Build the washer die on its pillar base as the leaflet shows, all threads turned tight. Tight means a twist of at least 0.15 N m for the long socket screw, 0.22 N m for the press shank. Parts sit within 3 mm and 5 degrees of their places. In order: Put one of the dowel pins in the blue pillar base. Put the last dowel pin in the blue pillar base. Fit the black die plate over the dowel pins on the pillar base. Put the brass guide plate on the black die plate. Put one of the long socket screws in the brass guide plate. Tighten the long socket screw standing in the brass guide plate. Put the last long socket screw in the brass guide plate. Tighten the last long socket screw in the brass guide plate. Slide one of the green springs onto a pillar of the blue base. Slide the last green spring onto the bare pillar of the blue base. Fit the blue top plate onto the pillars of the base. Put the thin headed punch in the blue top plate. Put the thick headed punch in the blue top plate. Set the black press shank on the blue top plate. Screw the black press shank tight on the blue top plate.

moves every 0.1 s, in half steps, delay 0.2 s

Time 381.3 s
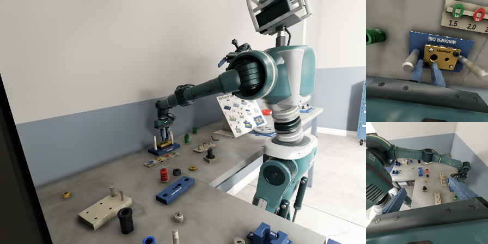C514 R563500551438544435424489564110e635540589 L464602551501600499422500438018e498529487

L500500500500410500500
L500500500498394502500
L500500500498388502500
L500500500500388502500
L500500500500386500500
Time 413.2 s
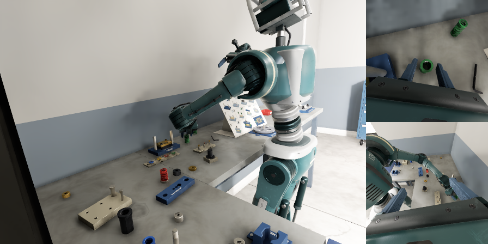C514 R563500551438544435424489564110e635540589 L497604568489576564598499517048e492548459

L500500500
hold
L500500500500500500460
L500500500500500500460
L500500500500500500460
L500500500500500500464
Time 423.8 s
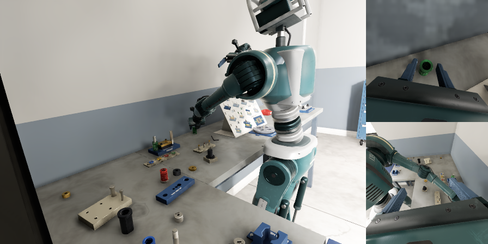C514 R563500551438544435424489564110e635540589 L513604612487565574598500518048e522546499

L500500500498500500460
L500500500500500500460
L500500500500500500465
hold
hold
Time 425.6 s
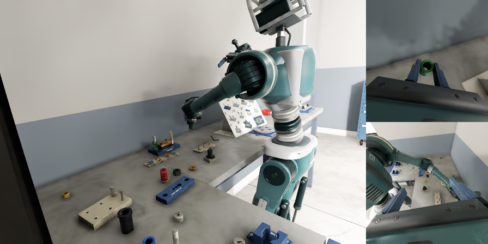C514 R563500551438544435424489564110e635540589 L503589597486566574598500519031e500544480

L448464416500498498500e450480414
L449464416e458478415
L449464416500498500500e464476414
L448464416e470472415
L448464416e476470418
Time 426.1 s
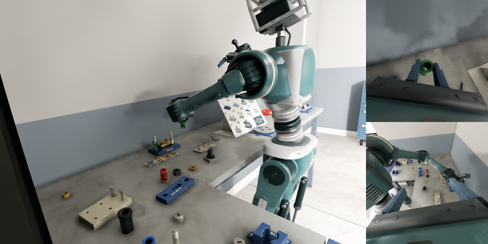C514 R563500551438544435424489564110e635540589 L489579574485566574598499521031e487538456

L451468420500498500500e481470419
L454476425e489472426
L469496449
L484514473
L494518489
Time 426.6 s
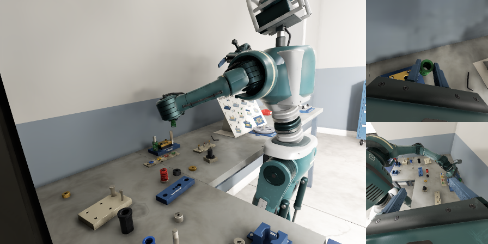C514 R563500551438544435424489564110e635540589 L476571552483566573597499523031e482531436

L497508495
L498502498
hold
hold
hold
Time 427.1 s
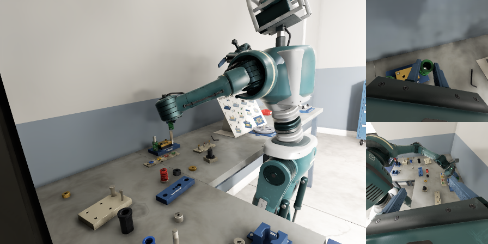C514 R563500551438544435424489564110e635540589 L474574550484566573597499522031e483532434

hold
L496502512
L493506521
L495510521
L495512518
L497510510
L500508502
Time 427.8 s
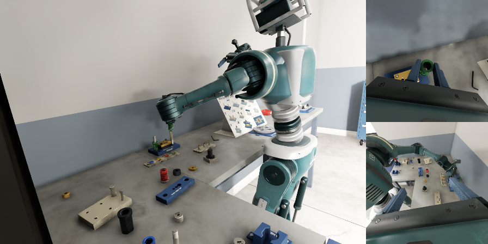C514 R563500551438544435424489564110e635540589 L473576554484566573597499522031e483533439

L500508500
L500512500
L500526500
L500538498
L500542500
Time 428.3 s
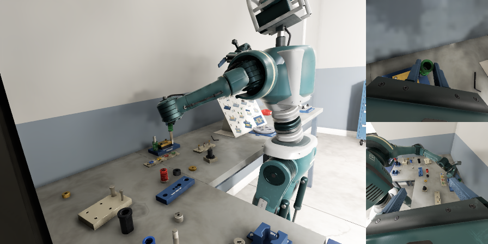C514 R563500551438544435424489564110e635540589 L473579555484566573597499522031e483535439

L500544500
L500546500
L500546500
L500544500e507514507
L500542500e505512507
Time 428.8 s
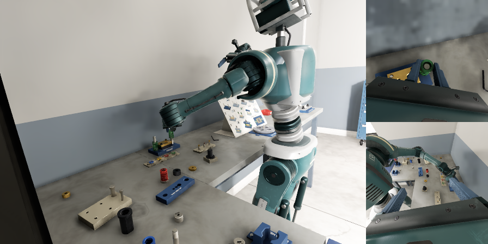C514 R563500551438544435424489564110e635540589 L473592555484566573597499522031e486541441

L500528500e505510505
L500512500e504506501
Le500502500
hold
hold
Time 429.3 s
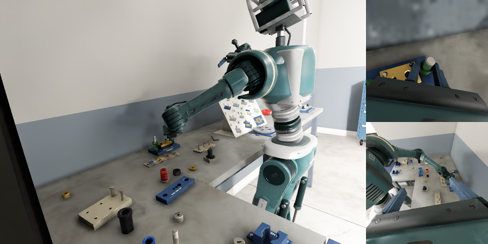C514 R563500551438544435424489564110e635540589 L473599555484566573597499522031e487543442

hold
hold
L500502498500500500510
L500502498500500500509
hold
hold
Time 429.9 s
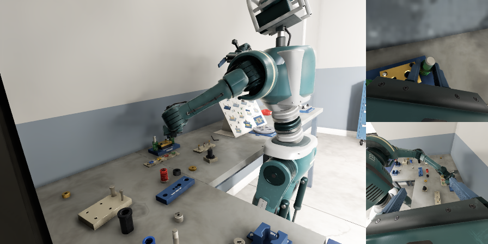C514 R563500551438544435424489564110e635540589 L473599554484566573597499522035e487543442

hold
hold
L500492502
L500484502
L500478500
L501474494498500500532
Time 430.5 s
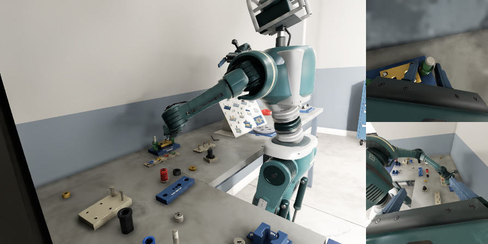C514 R563500551438544435424489564110e635540589 L473598555484566573597499522040e486543441

L502468470493504503500
L506466442487510504500
L508480416483514506500
L508494400479518507500e492450428
L511506395477518509500
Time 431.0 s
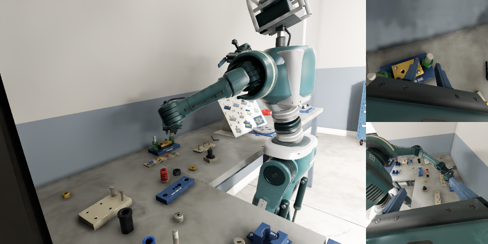C514 R563500551438544435424489564110e635540589 L474590543486571568599504516040e484535431

L510506390475518508500
L511508393475520506500
L509506392477520507500
L507506392477518509500
L508506390475518508500
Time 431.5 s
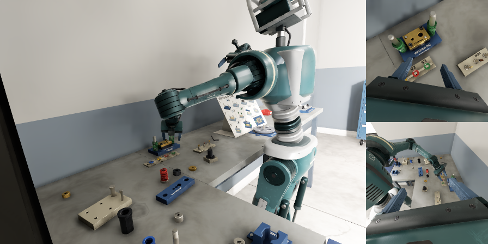C514 R563500551438544435424489564110e635540589 L477591513490584553599514496072e486524412

L510506390475520506500
L510506390477522505500
L510506390478522501500
L512504391478522499500
L510504390478522499500
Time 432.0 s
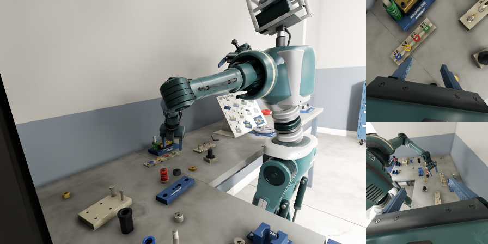C514 R563500551438544435424489564110e635540589 L479593483494593535595516474072e494514394

L509504392478522501500
L509504392478522501500
L509502392478522499500
L508504390478522499500e543474468
L509508396478522499500
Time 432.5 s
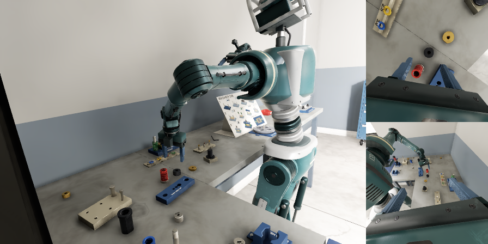C514 R563500551438544435424489564110e635540589 L482593452499599516587509452072e506503381

L507522408480520499500
L505538420484516500500
L503542454490510501500
L501540482
L499526496
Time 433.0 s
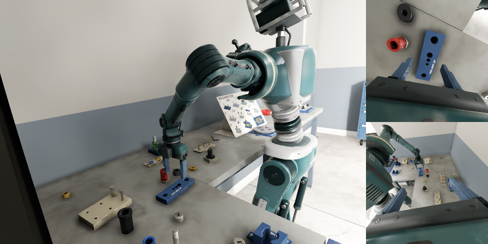C514 R563500551438544435424489564110e635540589 L483601429501600500578500437072e512499377

L500508500
hold
hold
hold
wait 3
L498500500
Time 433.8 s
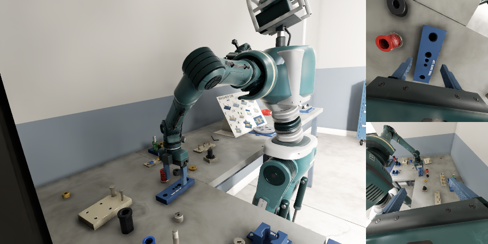C514 R563500551438544435424489564110e635540589 L483604429501600500578499437072e510500378

hold
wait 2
L500518500500502500500
L498534498
L498538498
L500532498
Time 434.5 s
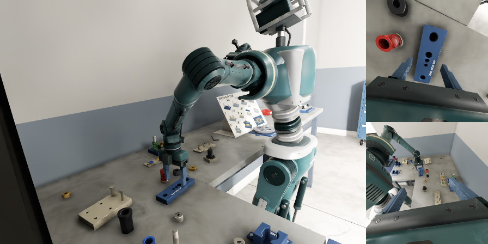C514 R563500551438544435424489564110e635540589 L483606429501600500577499437072e508501380

L502528500
L500522500
L500512500
L500504500
hold
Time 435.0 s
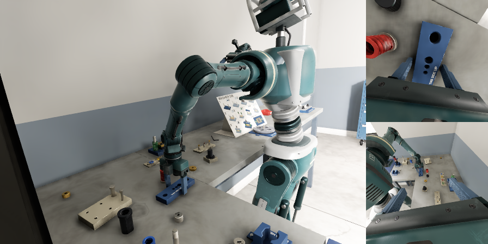C514 R563500551438544435424489564110e635540589 L483614429501600500577499437072e505504382

hold
L500500500500500500460
L500500500500500500460
L500500500500500500460
L500500500500500500460
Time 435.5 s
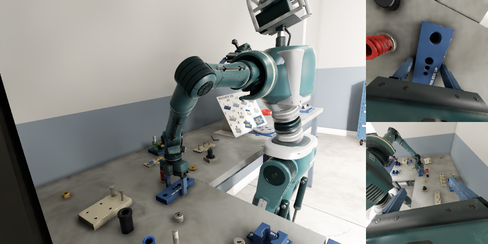C514 R563500551438544435424489564110e635540589 L483615428501600500577499437061e505504382

L500500500500500500490
L500500500500500500490
L500500500500500500490
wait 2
L500494500
L500490500
L500482500
L500470502
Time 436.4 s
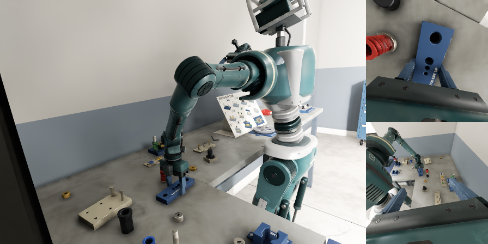C514 R562500551439544435424489564110e635540589 L483615428501600500577499437056e505504382

L499442508
L497410520
L495406546500502500500
L491424574
L489448593502504500500
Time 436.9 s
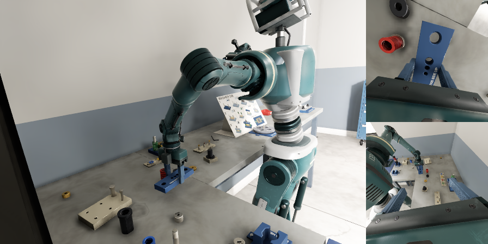C514 R563500550439544435424489564110e635540589 L482599433501600500577499436056e510500379

L485464603502504502500
L487472607500504502500
L487474605
L487476605502504500500
L487478605502504500500e448536581
